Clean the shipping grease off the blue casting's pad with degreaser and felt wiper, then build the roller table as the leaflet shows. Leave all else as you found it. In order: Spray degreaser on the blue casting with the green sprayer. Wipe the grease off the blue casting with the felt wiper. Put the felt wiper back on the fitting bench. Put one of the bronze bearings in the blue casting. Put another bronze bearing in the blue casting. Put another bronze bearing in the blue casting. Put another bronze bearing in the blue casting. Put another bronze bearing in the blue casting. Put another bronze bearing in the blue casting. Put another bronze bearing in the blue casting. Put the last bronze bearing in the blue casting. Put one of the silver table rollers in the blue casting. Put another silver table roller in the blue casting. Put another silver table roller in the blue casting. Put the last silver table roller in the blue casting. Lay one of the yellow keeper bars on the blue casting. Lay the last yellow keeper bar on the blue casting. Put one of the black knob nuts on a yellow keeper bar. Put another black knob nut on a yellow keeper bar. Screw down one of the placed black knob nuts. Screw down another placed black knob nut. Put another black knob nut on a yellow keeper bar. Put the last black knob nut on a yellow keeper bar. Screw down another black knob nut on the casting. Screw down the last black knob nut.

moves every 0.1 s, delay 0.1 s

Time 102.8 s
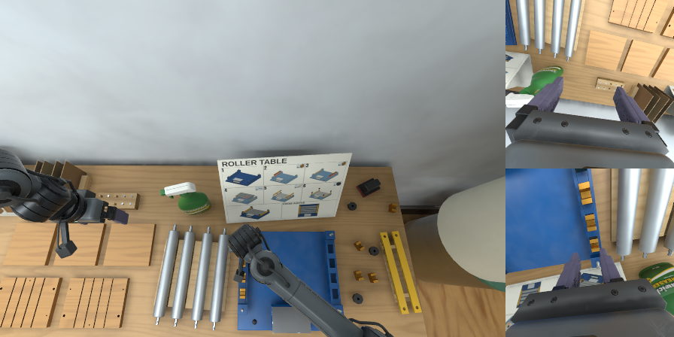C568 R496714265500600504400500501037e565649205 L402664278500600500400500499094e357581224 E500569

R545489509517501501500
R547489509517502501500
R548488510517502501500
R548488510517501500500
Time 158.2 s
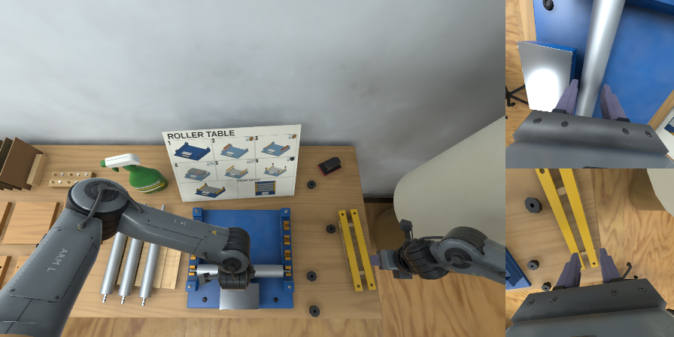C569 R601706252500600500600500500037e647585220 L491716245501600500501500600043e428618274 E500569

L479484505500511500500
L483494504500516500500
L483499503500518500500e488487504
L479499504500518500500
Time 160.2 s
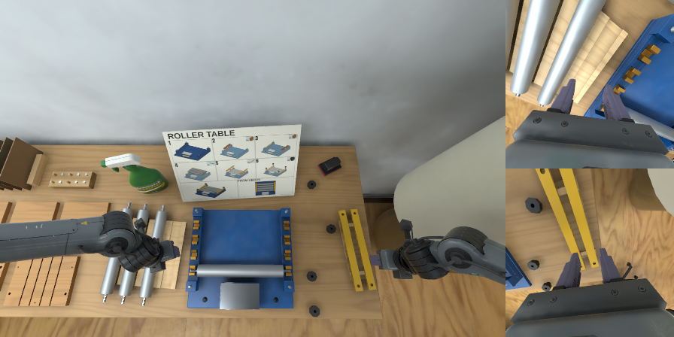C568 R598703256500600500600500500037e644582224 L432708260500600500596500527052e373592257 E500569

L479500504500519500500
L481501504500517500500
L479503504500514500500e491495486
L477505505500511500500e491499483
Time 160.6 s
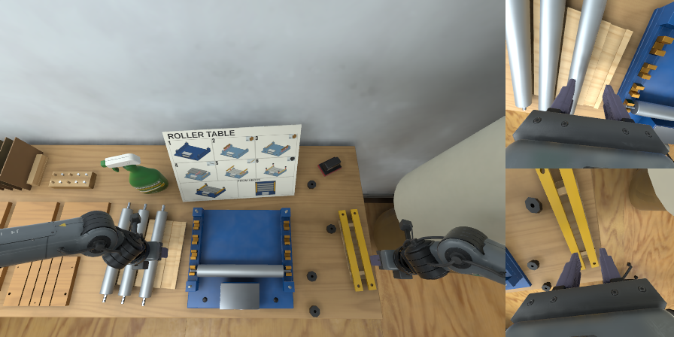C568 R598703256500600500600500500037e644582224 L421709262500600500600500498052e366588249 E500569

L483510503500506501500
L492513502
L498508501
hold
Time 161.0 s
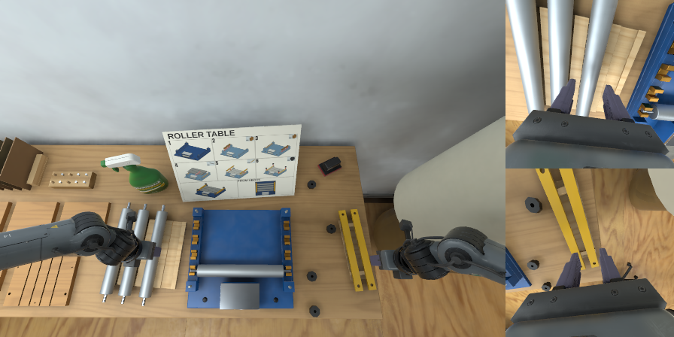C568 R598701254500600500600500500037e645581222 L417712262500600500600500492052e366588245 E500569

hold
hold
hold
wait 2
L500505500
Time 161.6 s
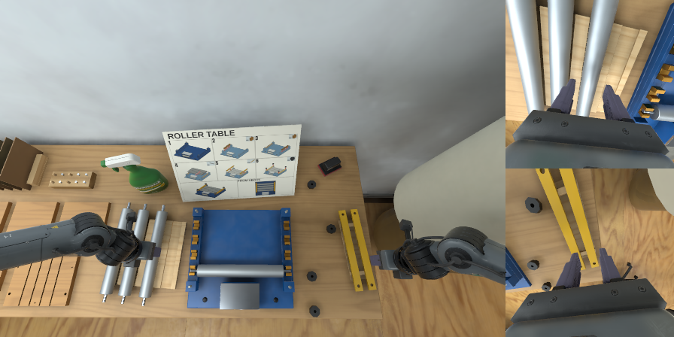C568 R598703256500600500600500500037e644582224 L416713263499600500600501493052e366589246 E500569

L500511500
L501518500500500499500
L501523500
L500520499
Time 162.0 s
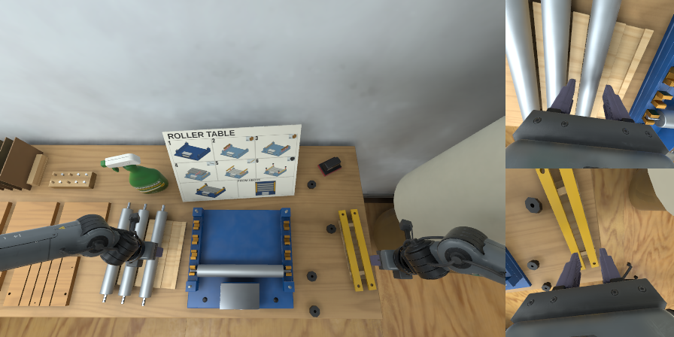C568 R598703256500600500600500500037e644582224 L416720263500600500600500493052e368594248 E500569

L500513500
L500507500
L500503500
hold
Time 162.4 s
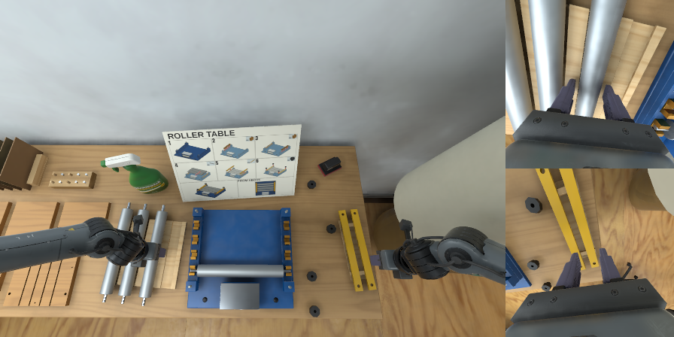C568 R598703256500600500600500500037e644582224 L416724263500600500600500493052e369596249 E500569

hold
L500500500500501500474
hold
L500500500500500500500
hold
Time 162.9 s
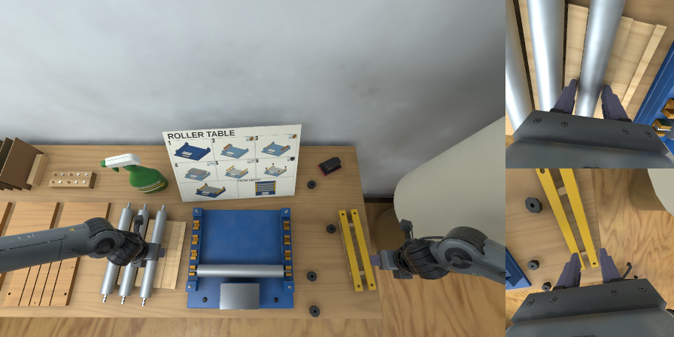C568 R598703256500600500600500500037e644582224 L416724263500600500600500492040e369596249 E500569

hold
hold
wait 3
L501492500
L501481500
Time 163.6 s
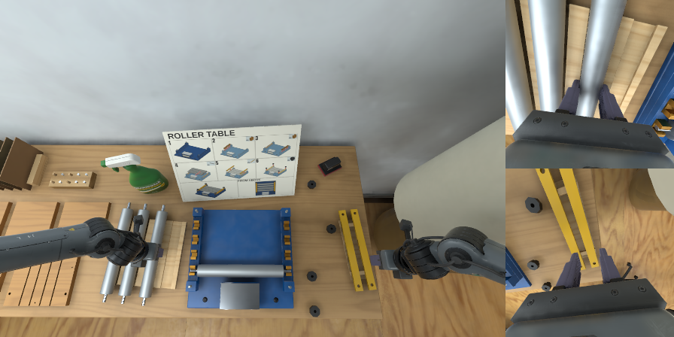C568 R598703256500600500600500500037e644582224 L416724263500600500600500492037e369595249 E500569

L499465501
L501452500
L511452500500501500500
L521460500499503499500e500485506
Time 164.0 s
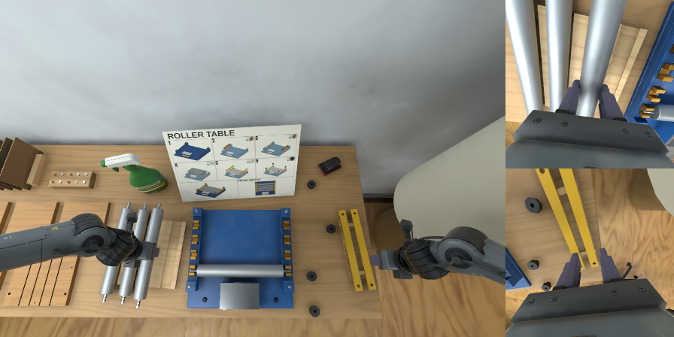C568 R598702254500600500600500500037e645581222 L418706261500600500600500492037e364585243 E500569

L522475500497509498500e505492513
L519488500496515497500
L520495498495518496500
L523496499495517495500
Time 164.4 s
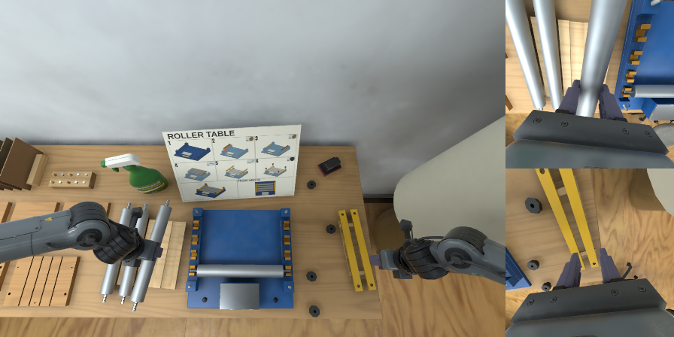C569 R601706252500600500600500500037e647586220 L429702259503600495597496475037e370588247 E500569

L527497500496517495500
L529498499496517496500
L531499499495517496500
L531498499495517495500
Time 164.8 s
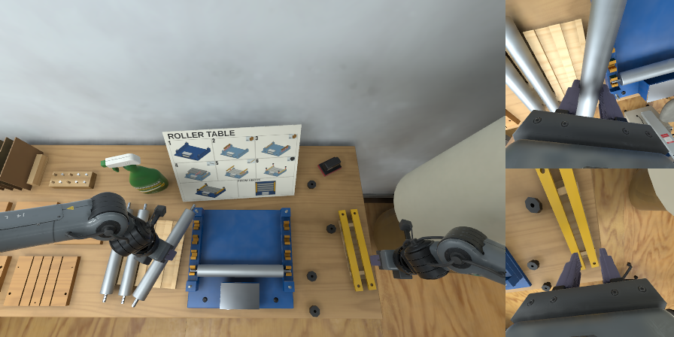C569 R596702252500600500600500501037e643581221 L437697257508599486587487452037e373587256 E500569

L530498499496517495500e524505524
L530498499496517496500e526504525
L530498500496516496500e527505523
L530498499495516495500e528505521
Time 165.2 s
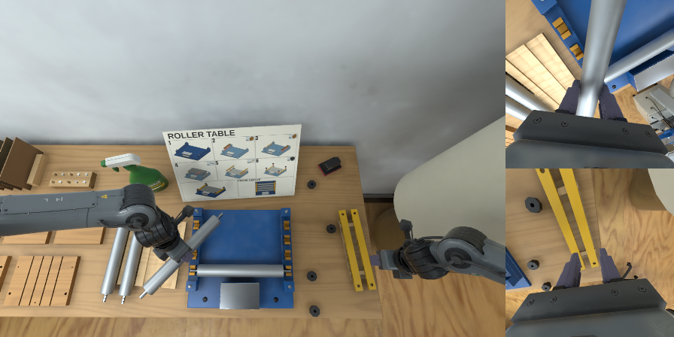C569 R596702252500600500600500501037e643581221 L451697257509597477570477432037e384590266 E500569

L529498499495517495500
L530498499496517495500
L530498499496517496500
L530498499495517496500
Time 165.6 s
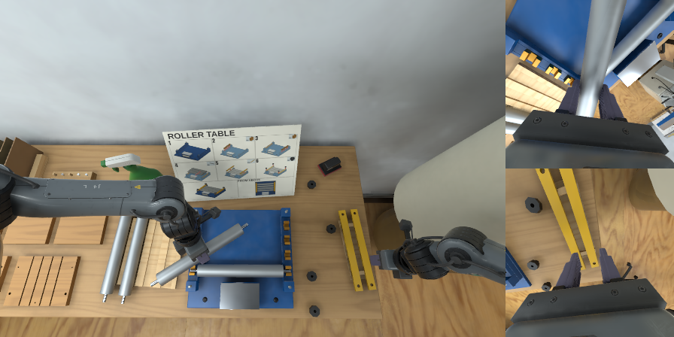C569 R596702252500600500600500501037e643581221 L462697256509595469551469420037e394592273 E500569

L529498500495517496500
L527498499495516495500
L524499499496516495500
L520500499496517496500
